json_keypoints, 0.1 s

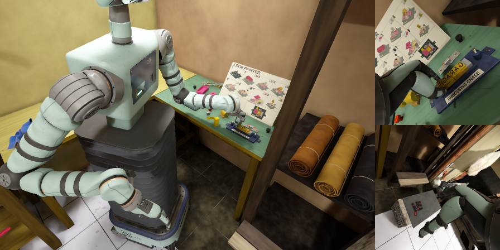R 242 -321 65, 0 0 -100, 100 0 0, 81, tips 13 -10 103, 18 89 104, 3 90 105. L 449 291 37, 0 0 -100, -45 -89 0, 8, tips 13 -25 104, 13 -52 105, 6 -37 53. Base. Camera 439 -581 725, -23 73 -64, 95 30 0
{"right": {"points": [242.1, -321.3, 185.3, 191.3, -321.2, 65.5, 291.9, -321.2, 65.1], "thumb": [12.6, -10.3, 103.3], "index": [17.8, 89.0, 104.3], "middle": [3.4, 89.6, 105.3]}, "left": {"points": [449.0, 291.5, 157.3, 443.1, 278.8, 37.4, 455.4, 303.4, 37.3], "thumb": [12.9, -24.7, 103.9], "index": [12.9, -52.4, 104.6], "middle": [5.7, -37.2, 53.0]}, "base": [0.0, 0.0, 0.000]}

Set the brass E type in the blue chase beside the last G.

{"right": {"points": [242.0, -321.1, 185.3, 191.3, -321.1, 65.5, 291.9, -321.2, 65.1]}, "left": {"points": [450.8, 290.3, 155.8, 446.6, 280.9, 35.9, 455.6, 298.8, 35.8], "thumb": [14.0, -39.1, 99.1], "index": [15.1, -38.5, 99.6], "middle": [5.7, -37.3, 53.0]}}
